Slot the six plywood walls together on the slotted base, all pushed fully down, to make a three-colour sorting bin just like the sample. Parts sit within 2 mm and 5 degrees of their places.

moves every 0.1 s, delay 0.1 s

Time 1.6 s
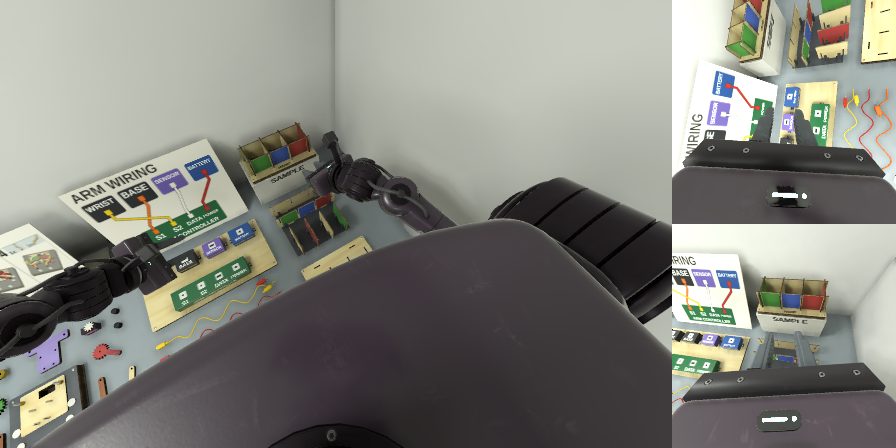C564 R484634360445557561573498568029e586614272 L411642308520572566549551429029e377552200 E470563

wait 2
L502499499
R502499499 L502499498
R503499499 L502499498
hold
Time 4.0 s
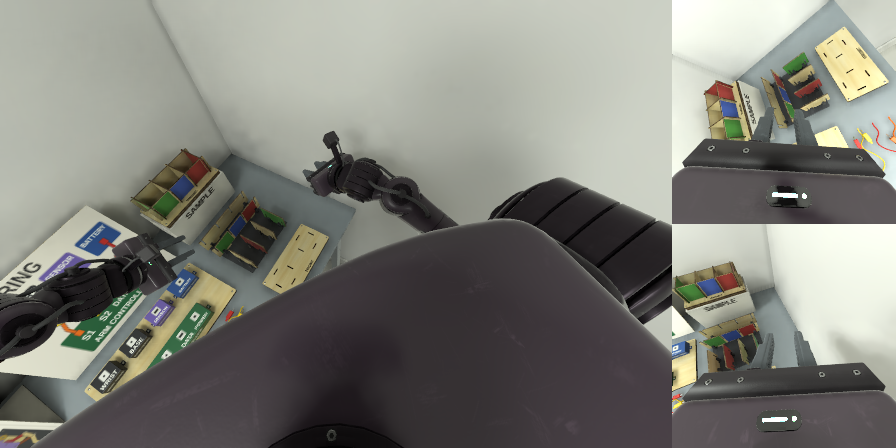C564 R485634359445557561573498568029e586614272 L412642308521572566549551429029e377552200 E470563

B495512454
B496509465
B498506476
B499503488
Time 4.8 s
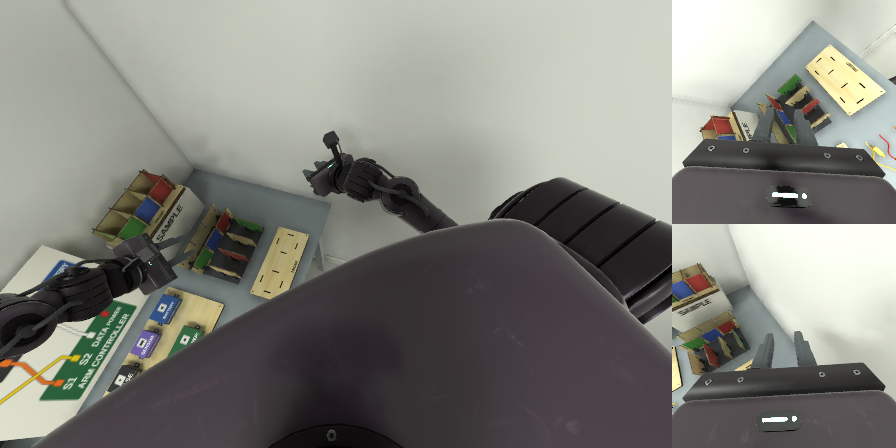C564 R485634359445557561573498568029e586614271 L412642308521572566549551429029e377552200 E470563

hold
hold
R501502499 L501501499
R501507499e499508501 L501507499e500508502
R501514499e498517502 L501514499e500516502
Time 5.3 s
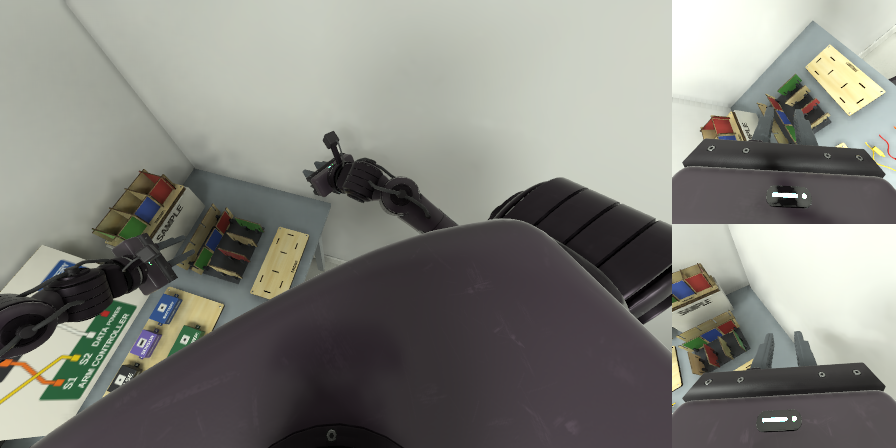C564 R485635359445557561573498568029e586614271 L412642308521572566549551429029e377552200 E470563

R501520500e498522502 L501520500e500521502
R501524500e499521501 L501524500e499523504
R501524499e500520500 L501524499e499522504
R501521499e499520501 L501520499e500520502
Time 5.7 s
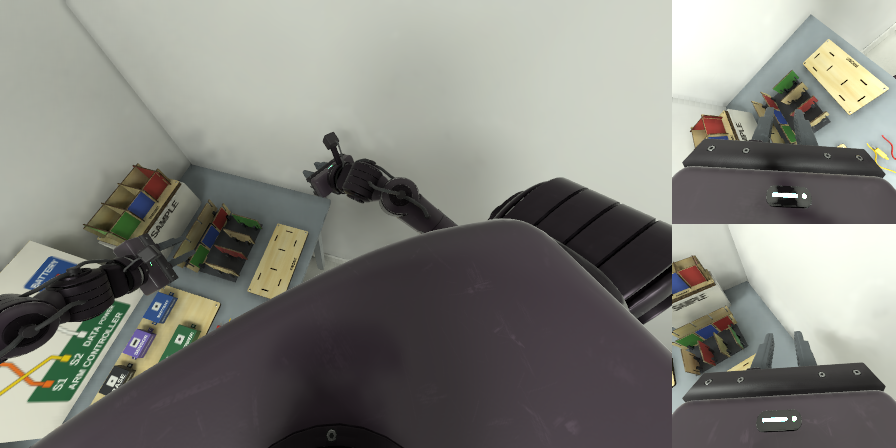C564 R485635359445557561573498568029e586614271 L412643308521572566549551429029e377553201 E470563

R501519499e499520501 L501518499e500520502
R501519499e499520501 L501518499e500520502
R501518499e499520501 L501518500e500519502
R501518499e499520501 L501518500e500519502
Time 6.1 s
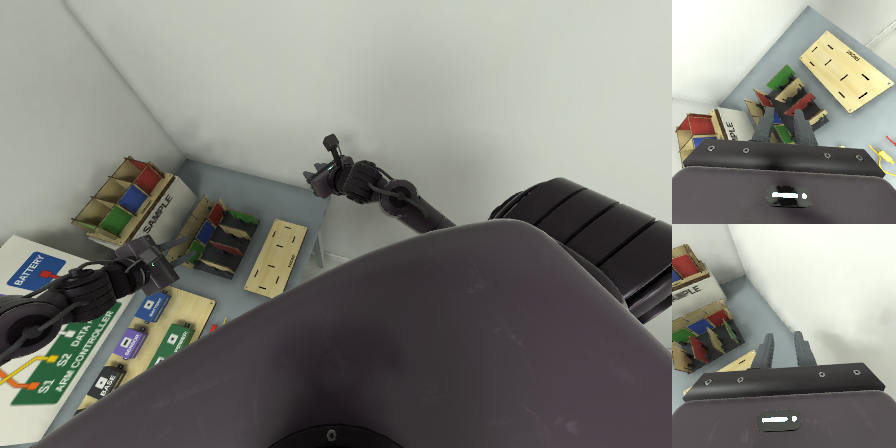C564 R485636359445557561573498568029e586614271 L412643308521572566549551429029e377553201 E470563

R501518500e499521501 L501518499e500519501
R501519500e499521501 L501519499e500520501
R501517499e499521502 L501517499e500520501
R501512499e498520502 L501512499e500517499
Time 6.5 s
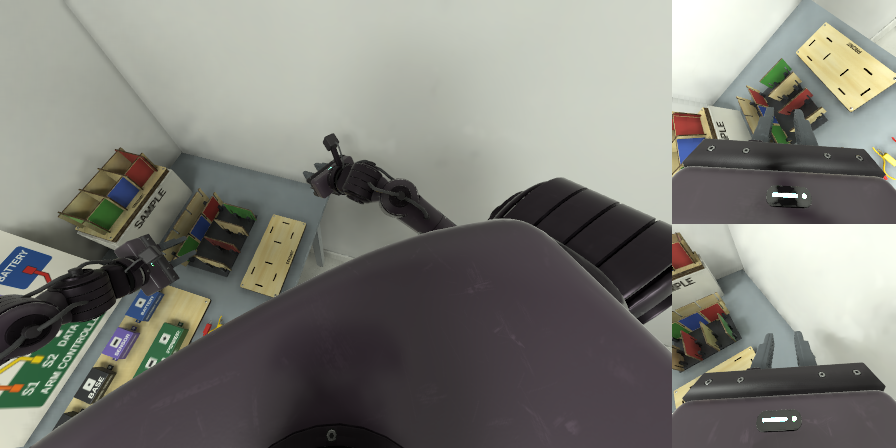C564 R485636359445557561573498568029e586614271 L412643308521572566549551429029e377553201 E470563

hold
hold
hold
hold
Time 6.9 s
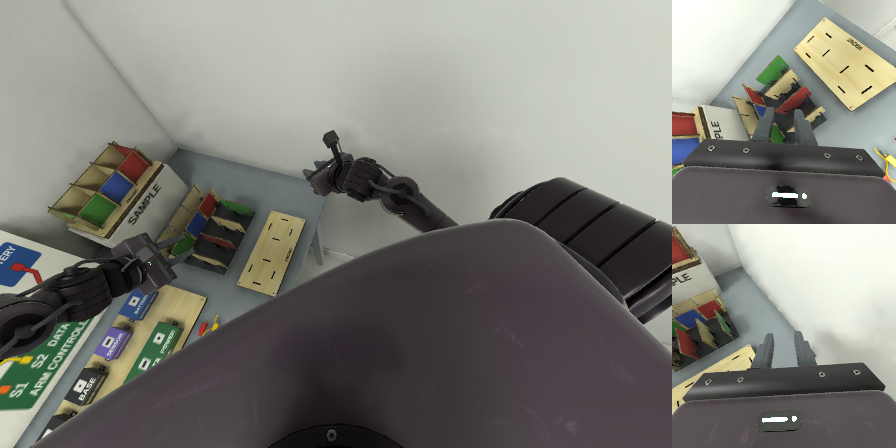C564 R485634359445557561573498568029e586614272 L412641308520572566549551429029e377552200 E470563

hold
E502499
E518494
E547485
E580474
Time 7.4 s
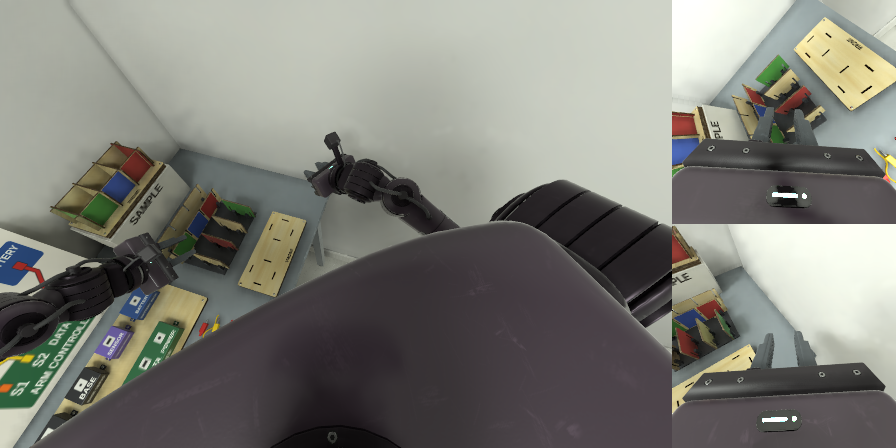C563 R487634360446557562574498567029e587614270 L413642309522572566547551428029e376552202 E471563

E606465
E616461
E609464
E584473
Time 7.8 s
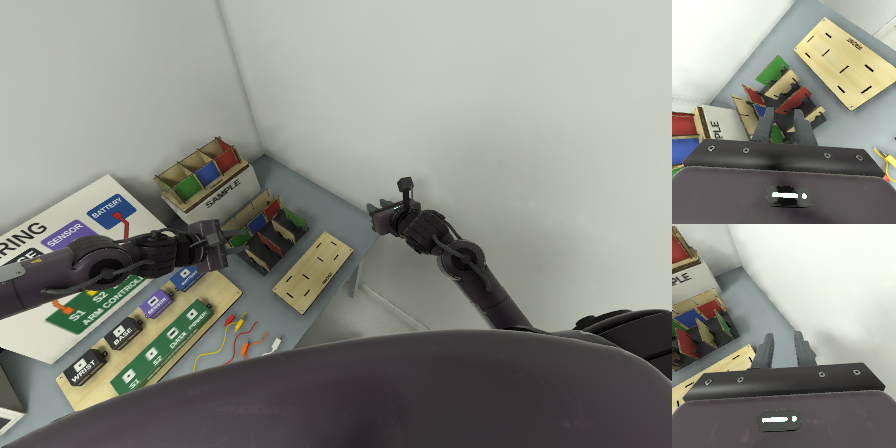C556 R536636354474557578595498532029e593616232 L449644336546572552516551416029e373554252 E494556

hold
hold
hold
hold
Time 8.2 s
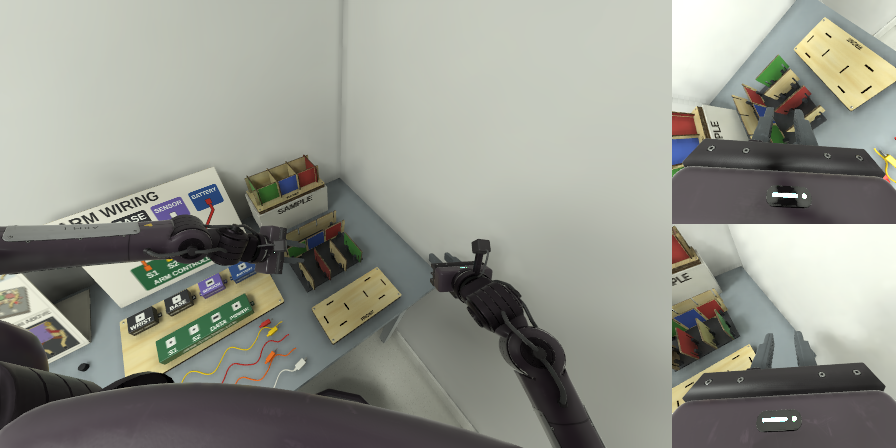C551 R568638338497557582600498504029e588617205 L479645346559572537491551415029e383556286 E511550

hold
hold
hold
R499500500499497500500 L500501504498498499500
R497500501498494499500 L500504511496495497500
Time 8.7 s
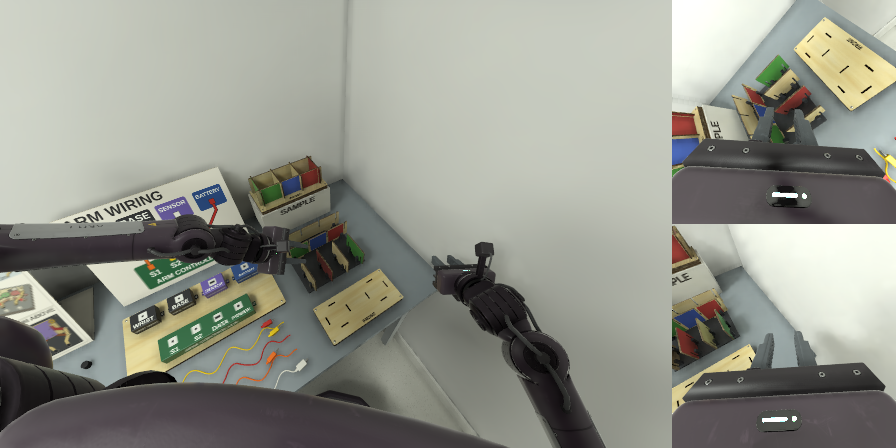C550 R569638337497558582600498504029e588617204 L480645346559572537491551414029e383556287 E511550

R496500502496490499500 L500507518494492496500
R494500503494486499500 L499508523492489495500
R494500503494484499500 L499509526490488494500
R494500503494484499500e512500532 L499509527490487494500
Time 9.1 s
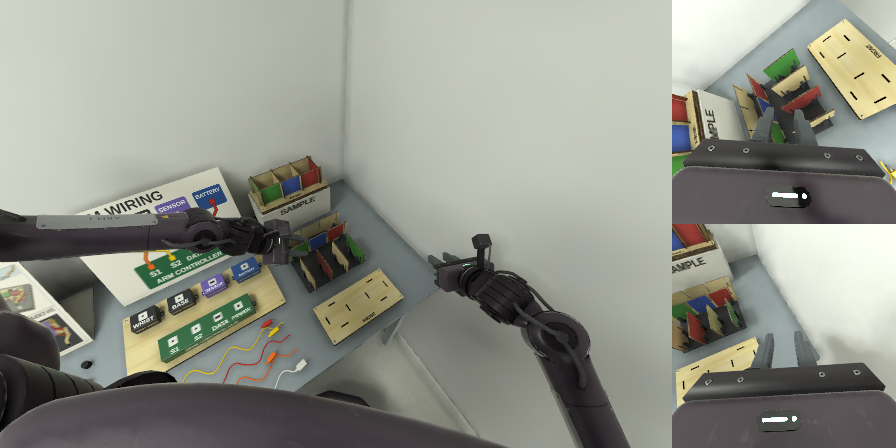C550 R567638339485563576598497521029e592618211 L480649355559572537506542409029e386557292 E511550

R494500502494484499500e511498533 L499509526490487494500
R494499502495484500500 L498509526490487493500
R494499501496486500500 L498509527490487493500
R495499500497489500500 L499510527490487494500
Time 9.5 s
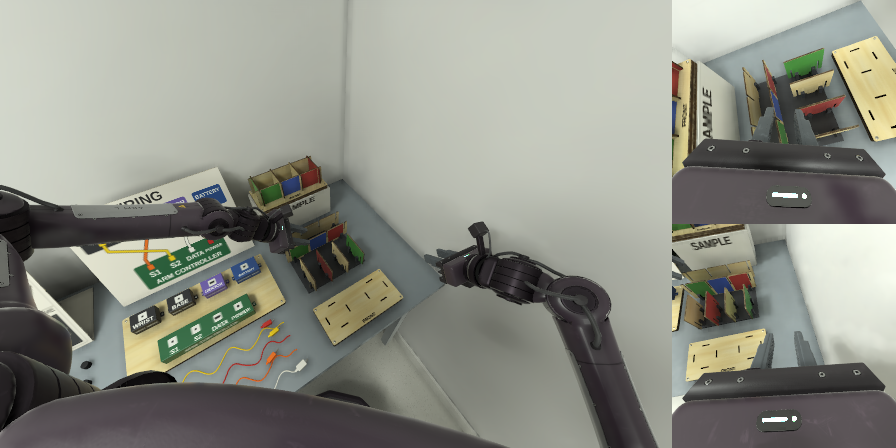C551 R564638340469569566590499544029e597616223 L479653367559572537528525407029e391559298 E511550

R497499500498492500500 L499509526491488494500
R498499500498495500500 L499509525491488494500
R499499499499497500500 L499507522492489495500
L499505518493491496500
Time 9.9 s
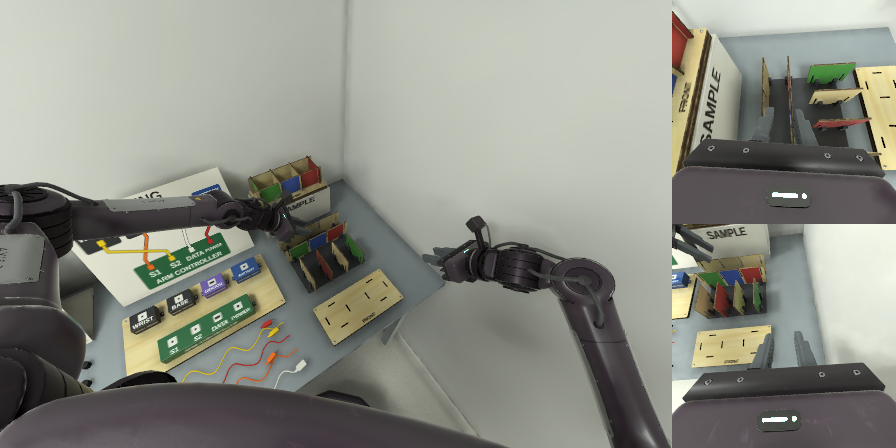C551 R562638340462571560585500553029e600614229 L479658379559572537546508412029e398564303 E511550

L499504511496494497500
L499501506498497498500
L500500502
L500500501500499500500
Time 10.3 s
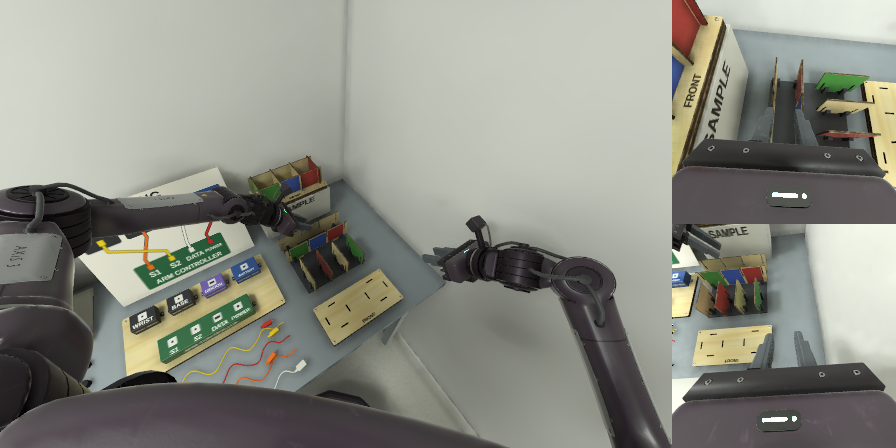C551 R562638340462571559584500554029e600614230 L478659384559572537553500415029e401566306 E511550

hold
hold
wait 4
R499499500
hold
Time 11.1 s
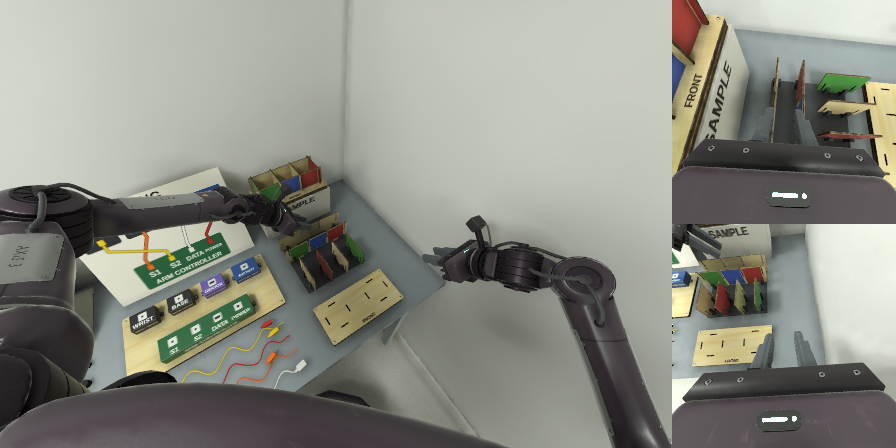C551 R562638340462571559584500554029e600614230 L478660384559572537554500416029e401566306 E511550

R500500499
hold
L500499500
L499503505
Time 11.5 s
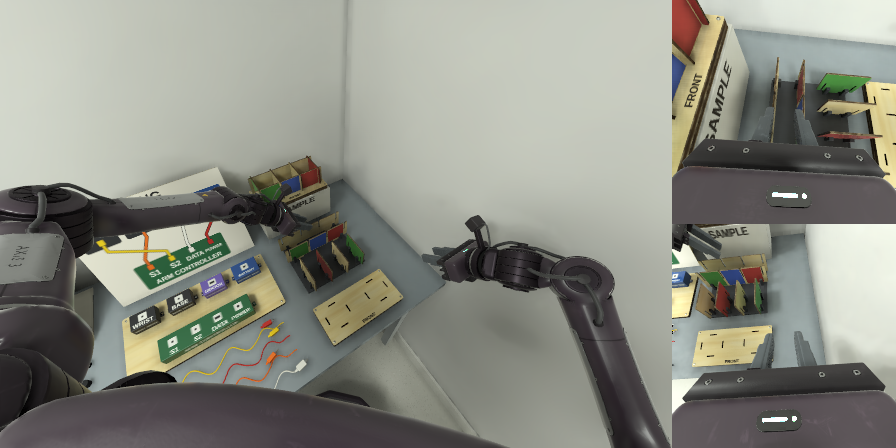C551 R562638340462571559584500554029e600614230 L478660384558572537554500416029e401566306 E511550

L499509509
L501515512
L503519513
L505521508
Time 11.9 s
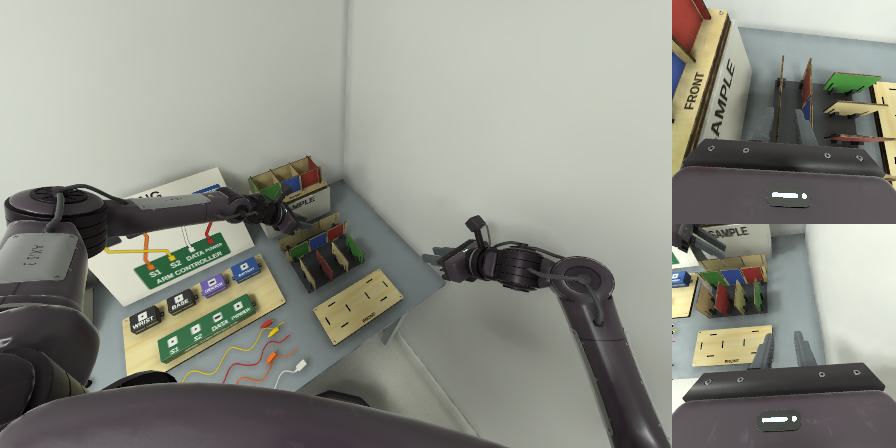C551 R562638341462571559584500554029e600614230 L478664389559572537554500416029e405569308 E511550

L506520505
L505515502
L503509500
L501503500
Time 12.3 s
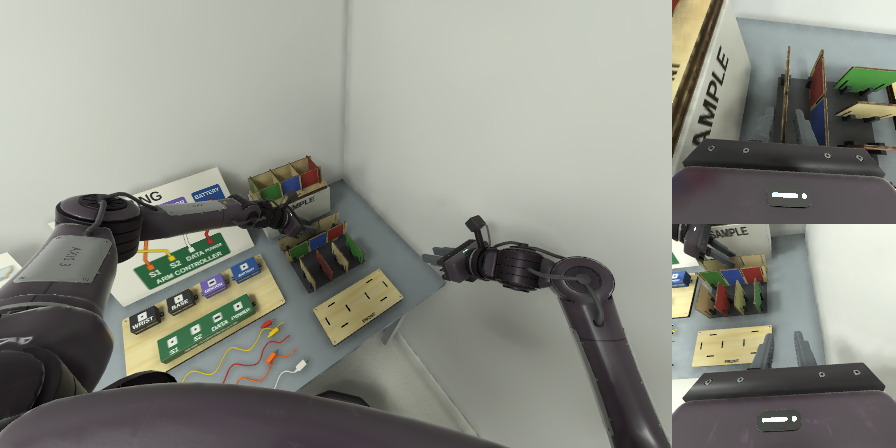C551 R562638340462571559584500554029e600614230 L480673391559572537554500416029e412575310 E511550

hold
hold
L500499498500500500471
hold
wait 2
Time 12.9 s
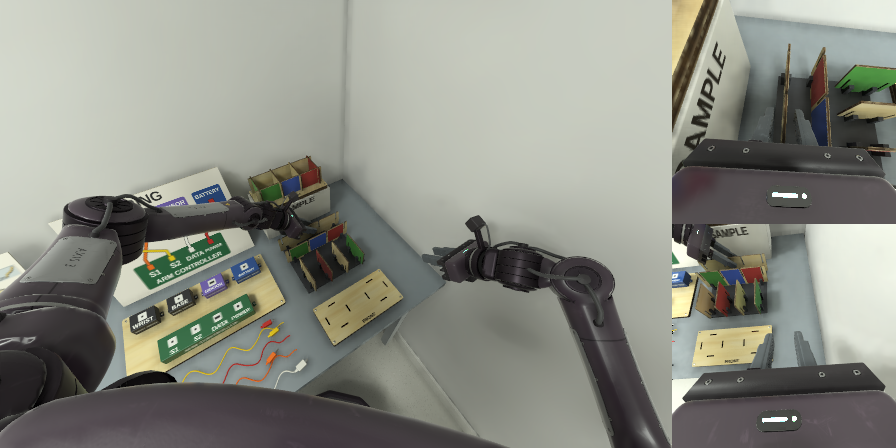C551 R562638340462571559584500554029e600614230 L481674392559572537554500416029e413576311 E511550

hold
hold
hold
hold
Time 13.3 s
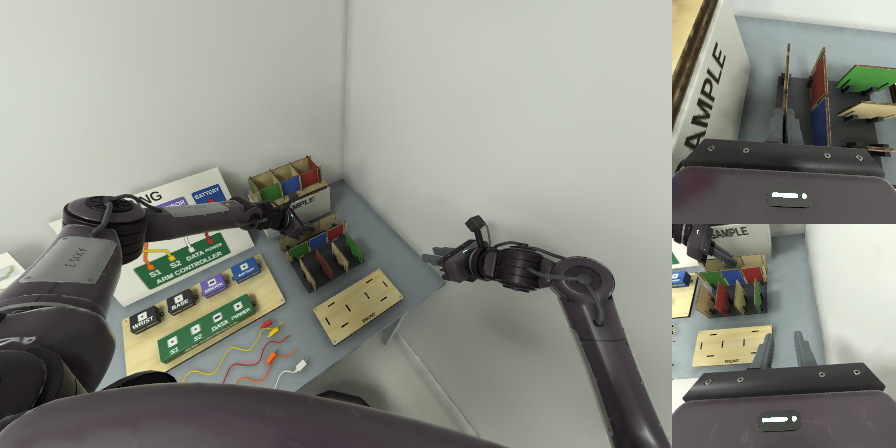C551 R562638340462571559584500554029e600614230 L481674392559572537554500416003e413576311 E511550

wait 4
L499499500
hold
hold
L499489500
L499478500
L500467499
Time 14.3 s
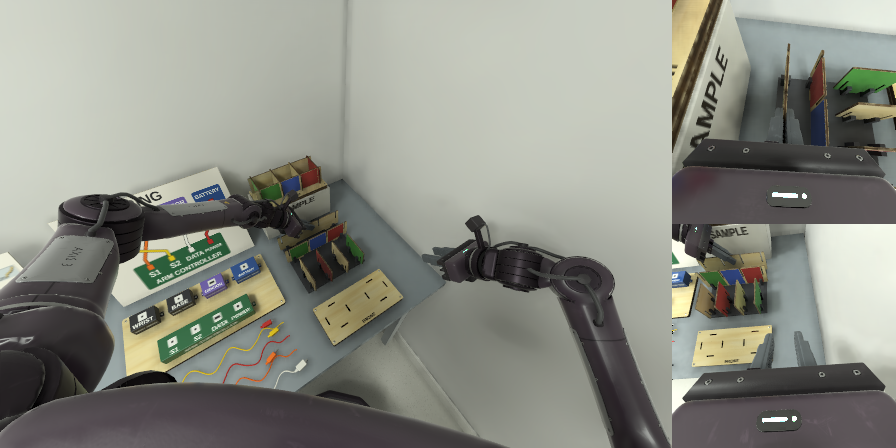C551 R562638340462571559584500554029e600614230 L480671392559572537554500416004e412575311 E511550

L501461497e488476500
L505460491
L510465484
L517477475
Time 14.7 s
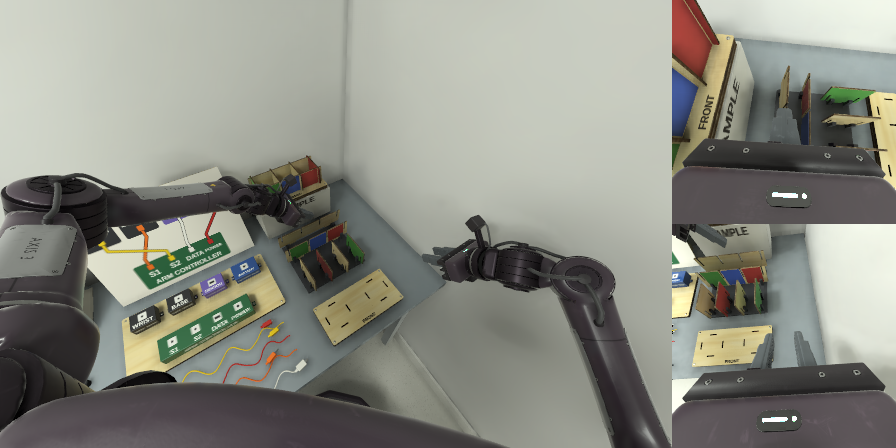C551 R562638340462571559584500554029e600614230 L482655389558572538554500416000e406565309 E511550

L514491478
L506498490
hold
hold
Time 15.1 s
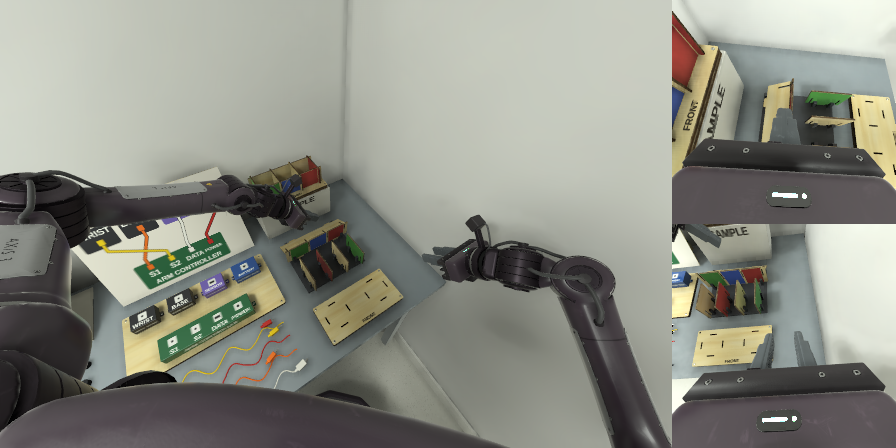C551 R562638341462571559584500554029e600614230 L486651383558572538554500416000e402562307 E511550

L495501496503500502521
L490502492506500504500
L484504489510500506500
L480505486513500509500
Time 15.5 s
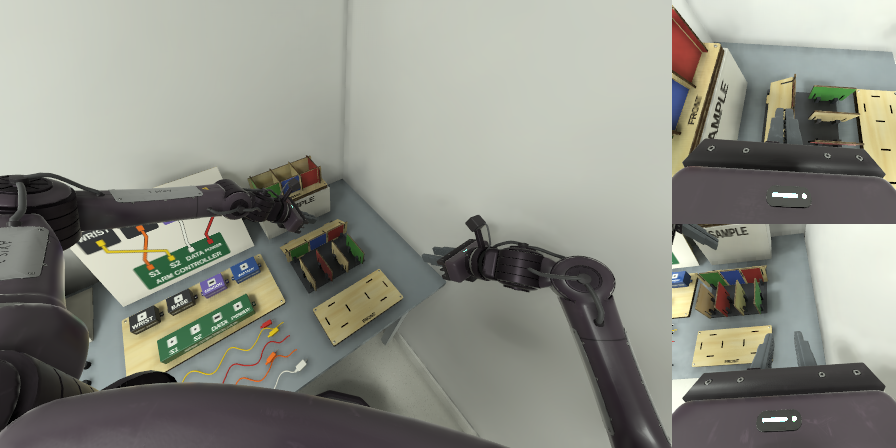C551 R562638340462571559584500554029e600614230 L483651381555572542554508416009e400562306 E511550

L477507484515499510500
L476506485515499510500
L476507485515500510500
L477506485515500510500
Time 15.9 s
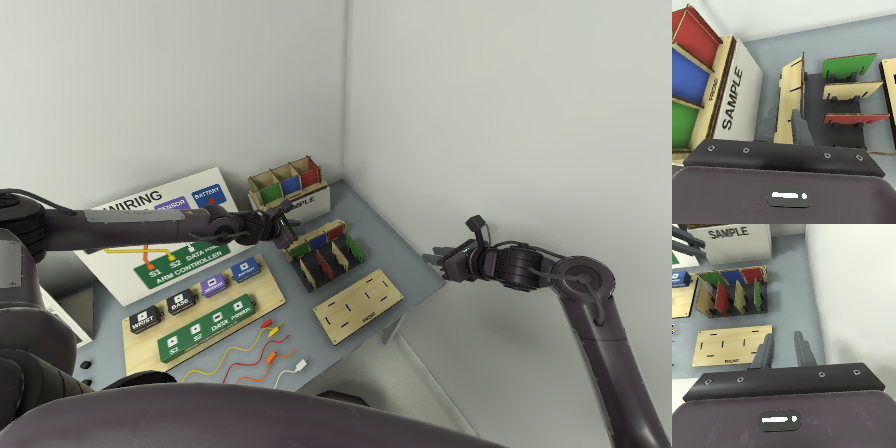C551 R562638341462571559584500554029e600614230 L473654375544568558551534421021e393562299 E511550

L477506484515500509500
L477506484515500509500
L479506485514500509500
L481506487513500509500
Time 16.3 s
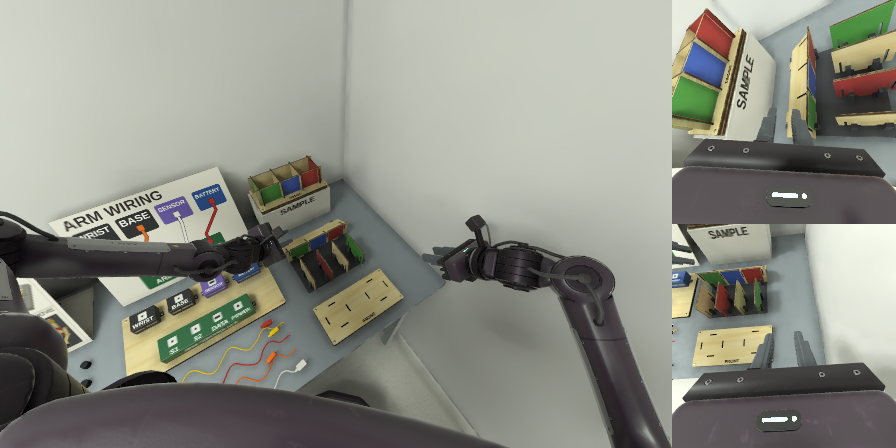C551 R562638341462571559584500554029e600614230 L463657369535559573544558431021e388564293 E511550

L483508489513499508500
L485509490513499508500
L488511492512500508500e507519502
L491514494510500507500
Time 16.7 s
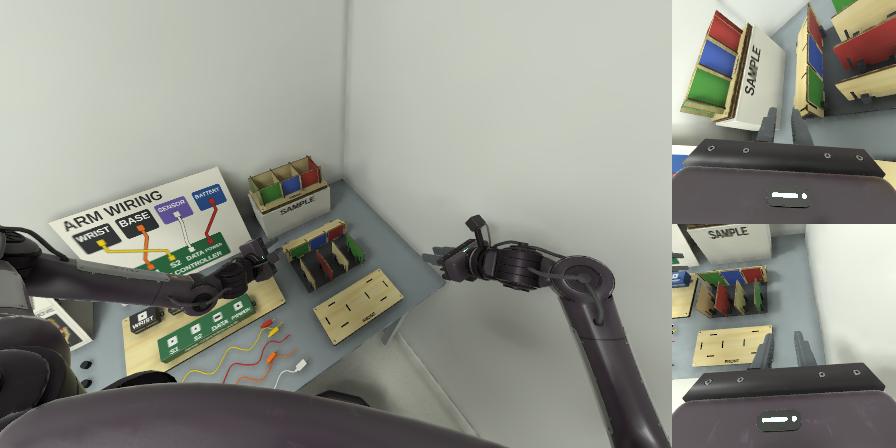C551 R562638341462571559584500554029e600614230 L456661364528549583536575444021e388569291 E511550

L496521498506500504500
L501526502
L503521503
L503512501
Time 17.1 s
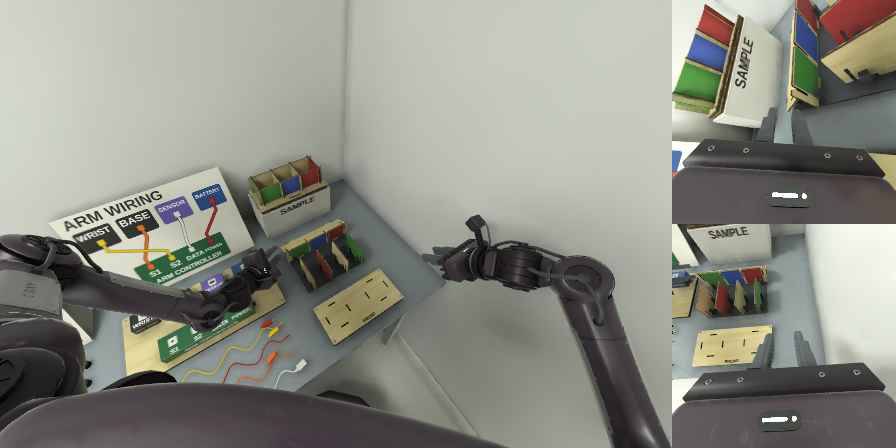C551 R562638341462571559584500554029e600614230 L454671364526544586532580450021e393578294 E511550

L502505500
L501503499
hold
hold
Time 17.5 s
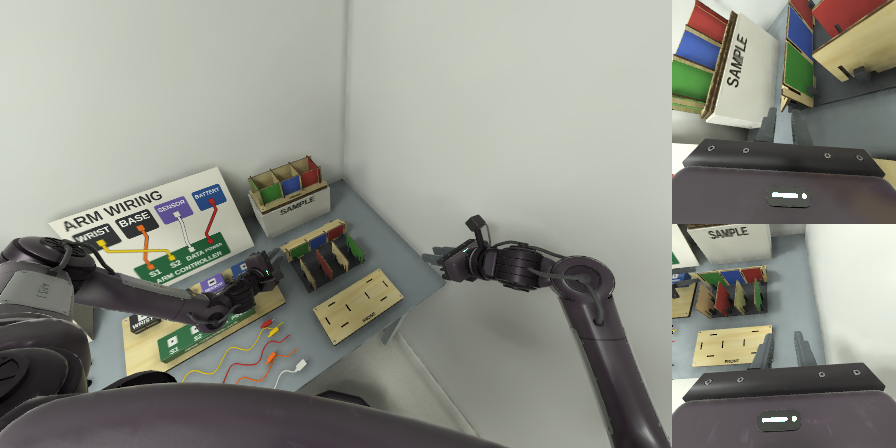C551 R562638341462571559584500554029e600614230 L455674365526544586532580450021e395581295 E511550

hold
L501501504
L502503509501499500500
L504505511
L504505511
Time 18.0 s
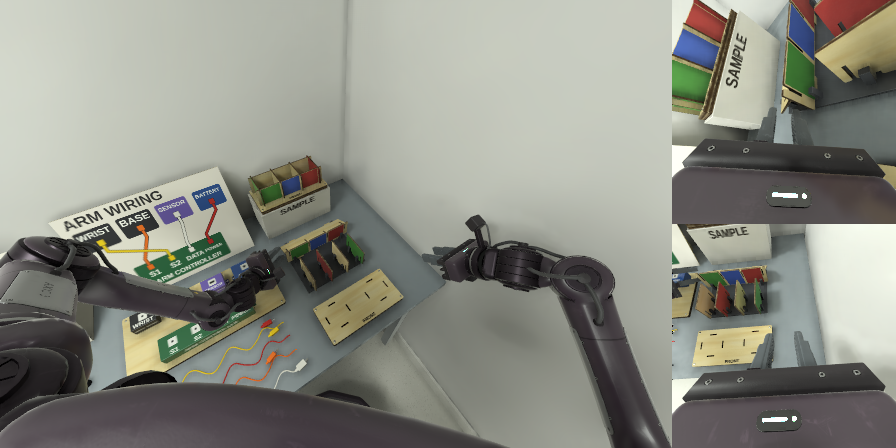C551 R562638341462571559584500554029e600614231 L455675367525543587533581450021e397582296 E511550

L504505511
L504505511500500501500
L503504509
L502503506
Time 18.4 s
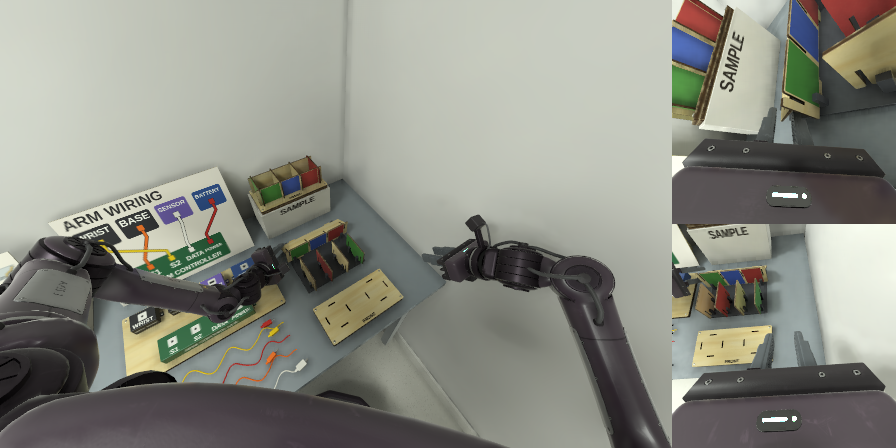C551 R562638341462571559584500554029e600614230 L457678373525543587532581451021e400584298 E511550

L502501503
hold
hold
L500499499500500500479
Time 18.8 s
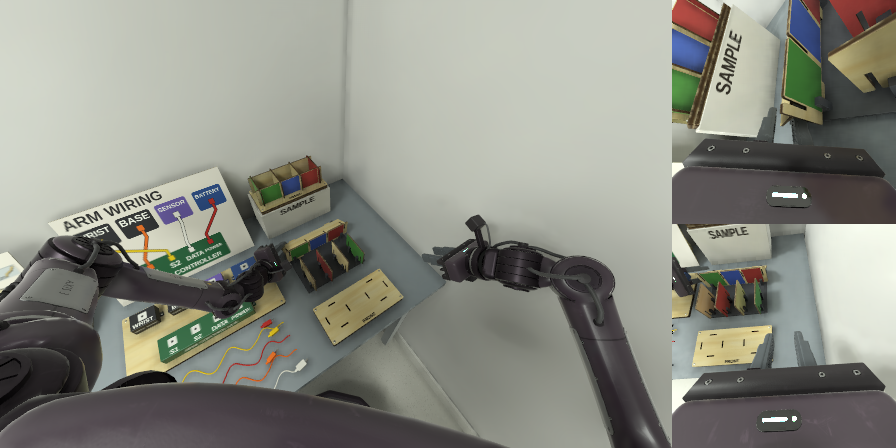C551 R562638341462571559584500554029e600614230 L458679375524543587532581451021e402585298 E511550

hold
hold
hold
hold
L500500498
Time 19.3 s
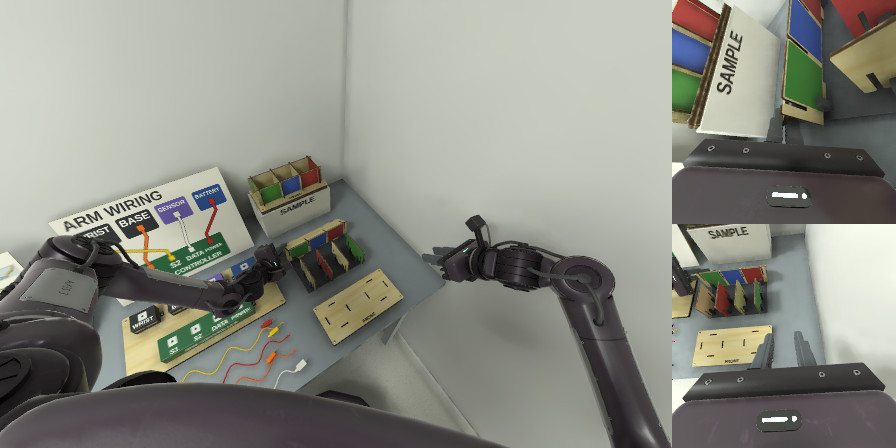C551 R562638341462571559584500554029e600614230 L458678375524543587532581451004e402585298 E511550

hold
hold
L499493498
L497486499
L497481501498500499500
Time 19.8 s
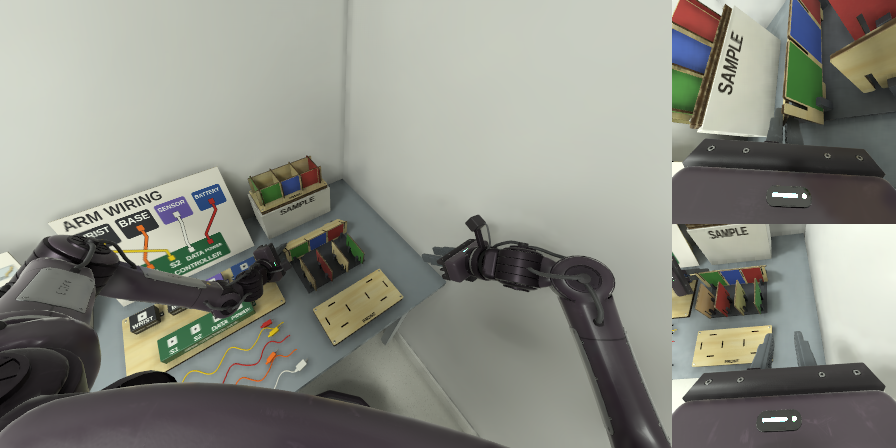C551 R562638341462571559584500554029e600614230 L457677374524544587532581450004e401584298 E511550

L499482500496500497500
L501482499492500494500
L502481497487500491500
L503480496485500490500
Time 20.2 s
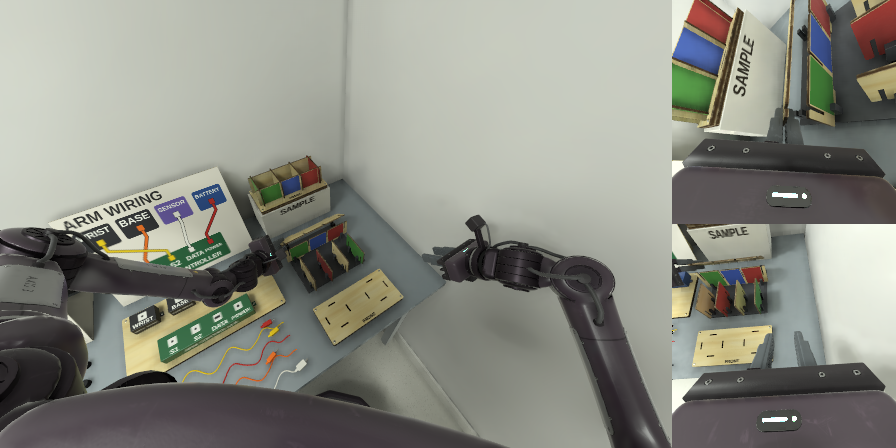C551 R562638341462571559584500554029e600614230 L457669375527550582537573443004e395577296 E511550

L503481496486500491500
L504484495486500492500
L505486493486500492500
L506487492487500491500
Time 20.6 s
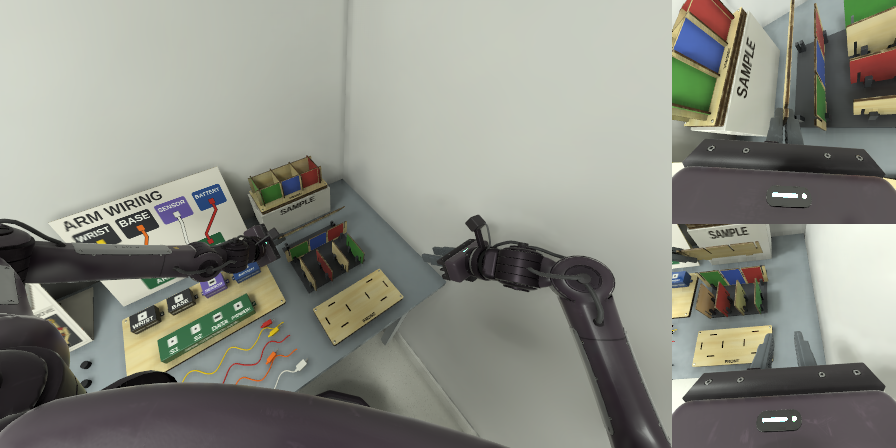C551 R562638341462571559584500554029e600614230 L459662373535563570546554429004e388568292 E511550

L507488490487500492500
L512489481489500493500
L518489472491500494500e496492496
L523493464492500495500
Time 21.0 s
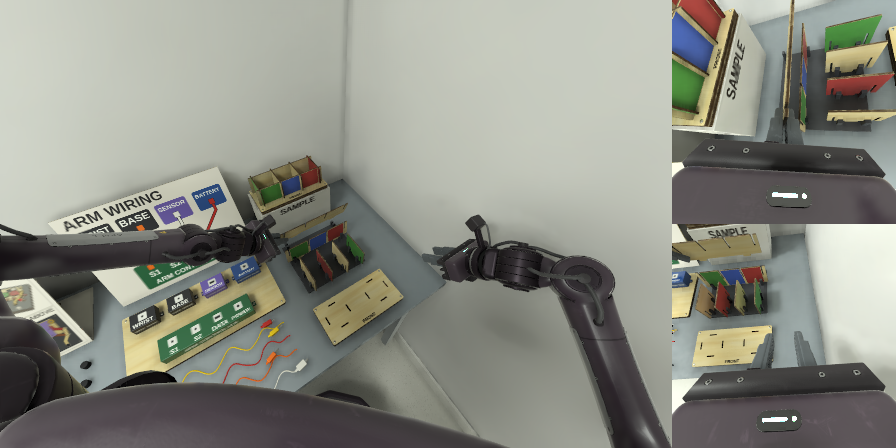C551 R562638341462571559584500554029e600614230 L463657366542570558551534421004e385563289 E511550

L526497460493500495500
L527501457492501495500
L527500458492501495500
L527499459493500495500
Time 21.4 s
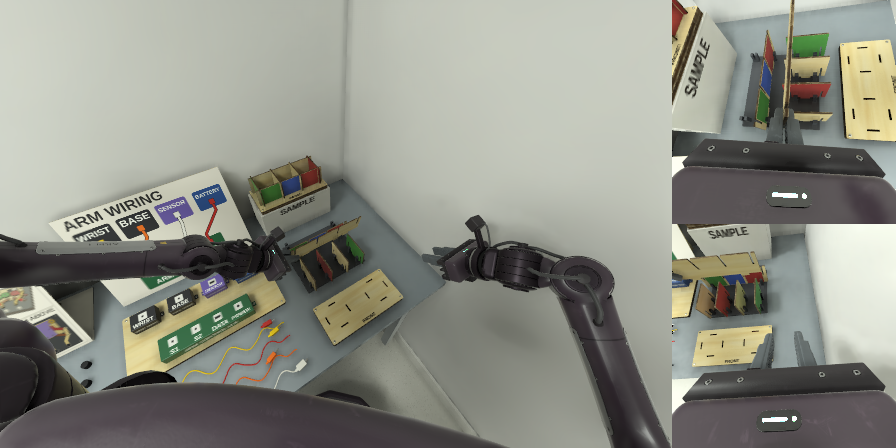C551 R562638341462571559584500554029e600614230 L474656349548573549553521418004e384563287 E511550

L527500458493500494500
L527501458492500494500
L525504460492500495500e507506509
L520515468494500496500
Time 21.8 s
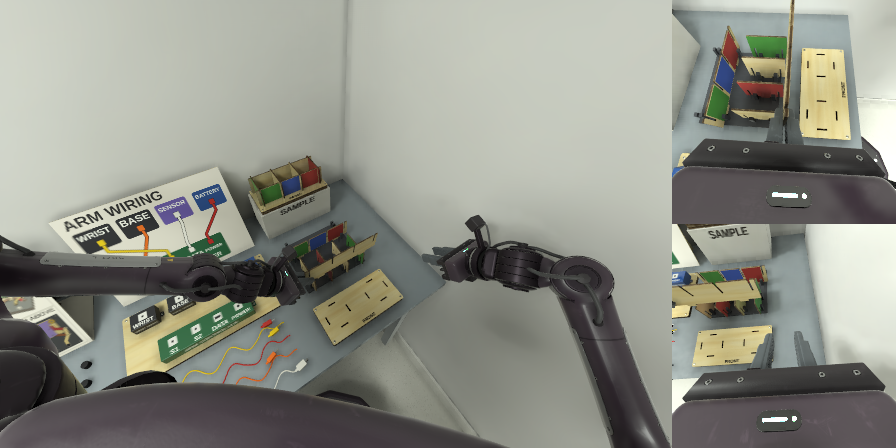C550 R562638341462571559584500554029e600614230 L486657331554574540554506416004e384565287 E511550

L515527476496501497500
L509534485
L503533493
L500524497
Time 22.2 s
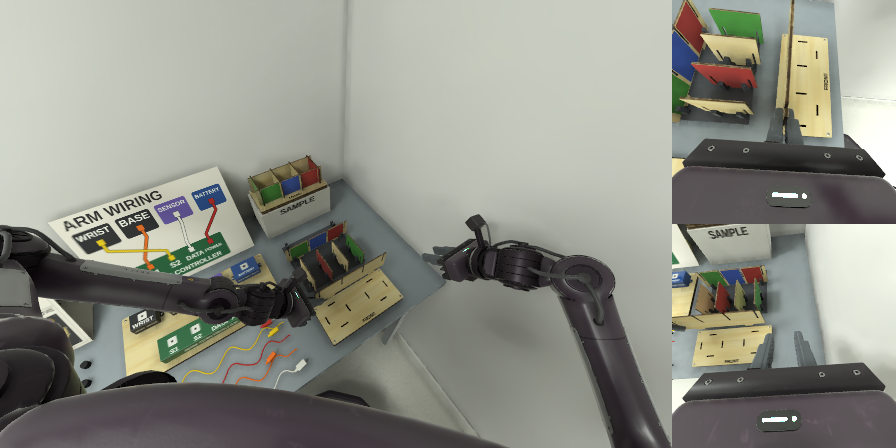C551 R562637341462571559584500554029e600614231 L491669322556574536554500416004e389571292 E511550

L500513499
L500506499
L500503499
hold
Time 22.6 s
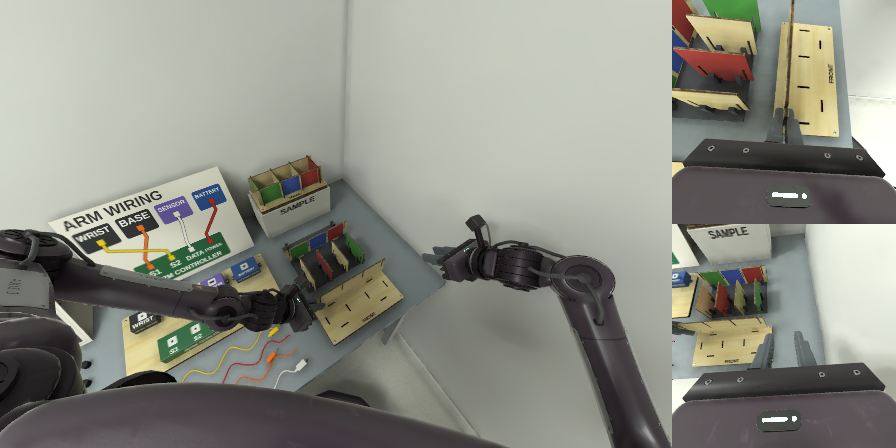C551 R562637341462571559584500554029e600614231 L492675322556574536554500416004e392575294 E511550

hold
hold
L500503499
L501506499
L501507499499500501500
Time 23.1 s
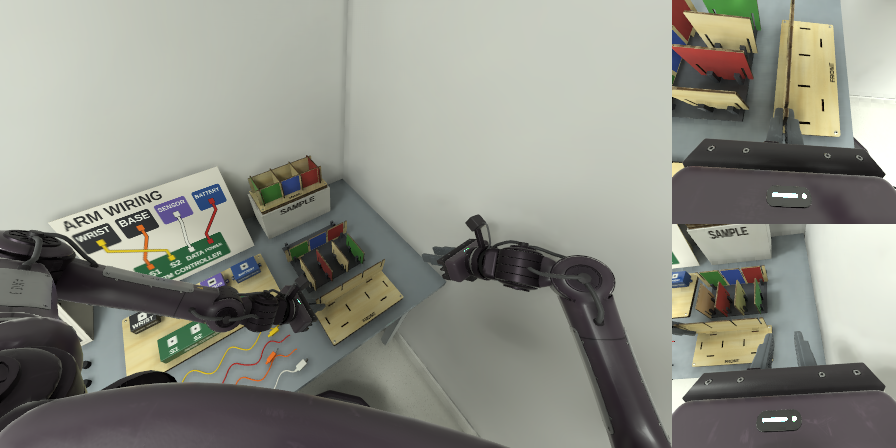C551 R562637341462571559584500554029e600614231 L492676322556574536554500416004e392576294 E511550

L501506499
L500504500500500501500
L500502499
L500501499
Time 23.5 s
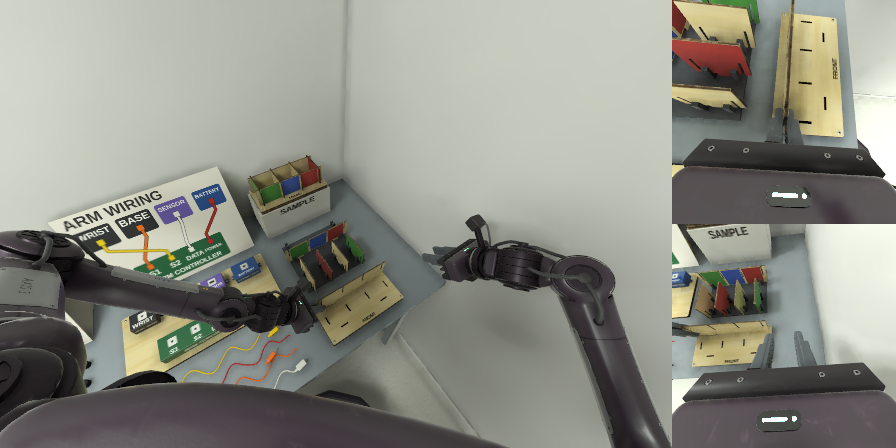C551 R562637341462571559584500554029e600614231 L492679322555576535554500416004e394577295 E511550

L499501500500500500500
L499501500500499500500
hold
L500500499
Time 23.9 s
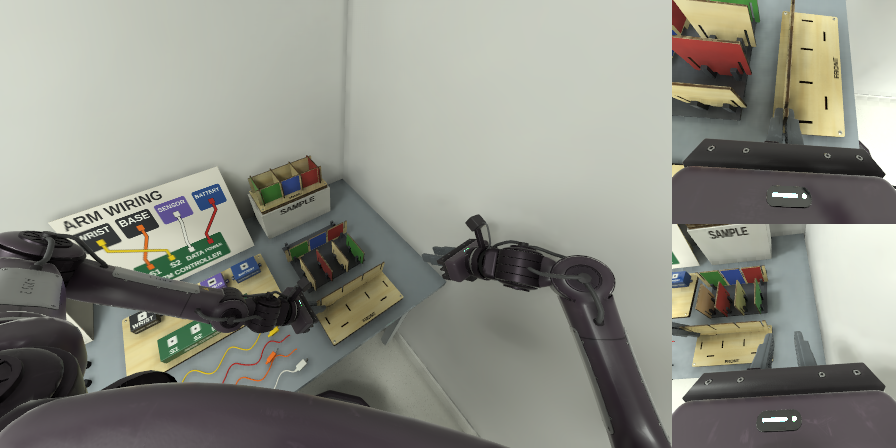C551 R562637341462571559584500554029e600614231 L492679322555575536554500416004e394578295 E511550

L501501498
hold
L500502498
L500502500
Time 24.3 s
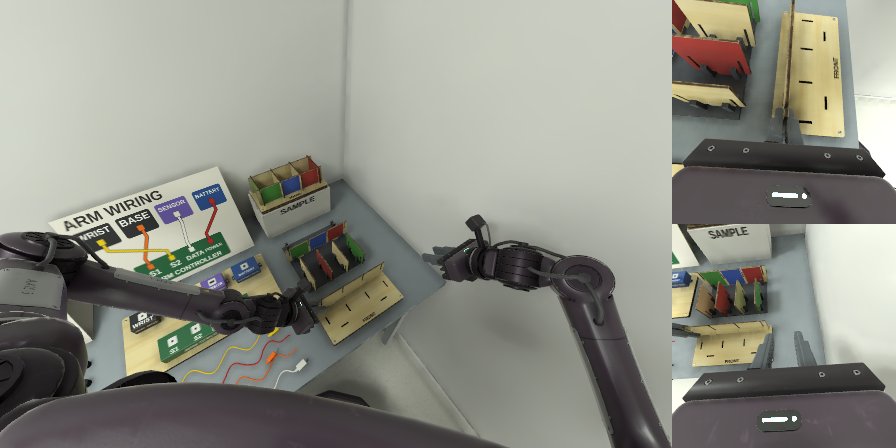C550 R562637341462571559584500554029e600614231 L492679322555575536554500416004e394578295 E511550

L499502501500501500500
L498501502500502500500
L499501502
L499502500
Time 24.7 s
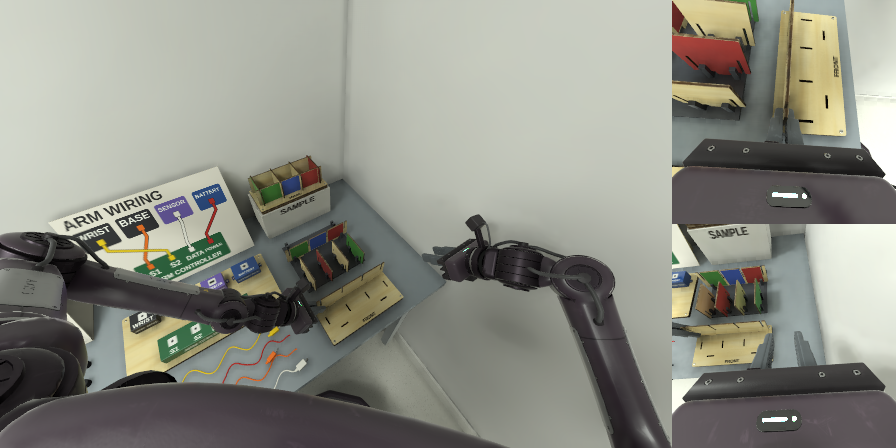C550 R562637341462571559584500554029e600614231 L492680322557575535553500415004e394578295 E511550

L500503499501498500500
L500504499
hold
hold
